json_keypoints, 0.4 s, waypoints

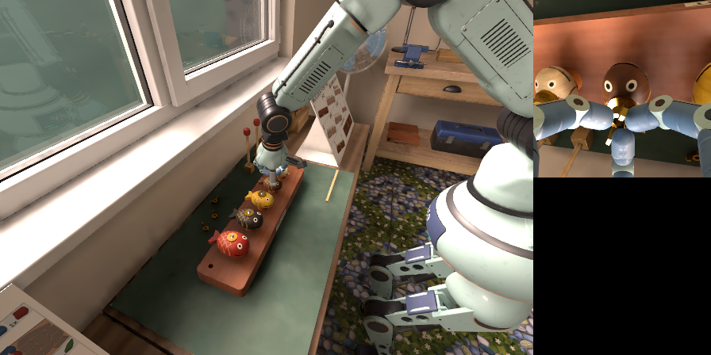R 521 39 113, 12 -25 -96, 61 79 -13, 10, tips 0 -16 133, 11 5 132, -9 6 132. Base. Camera 296 598 592, 31 -71 -63, -92 -39 -1
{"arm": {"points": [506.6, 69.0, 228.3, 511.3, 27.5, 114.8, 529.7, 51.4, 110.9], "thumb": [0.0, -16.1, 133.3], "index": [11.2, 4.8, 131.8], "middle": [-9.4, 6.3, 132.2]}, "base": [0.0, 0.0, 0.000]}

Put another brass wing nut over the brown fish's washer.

{"arm": {"points": [535.2, 66.0, 226.0, 511.1, 34.8, 112.2, 531.0, 35.4, 109.6], "thumb": [0.0, -8.1, 128.3], "index": [5.1, -0.6, 126.8], "middle": [-5.4, -0.7, 128.2]}, "base": [0.0, -0.1, 0.000]}
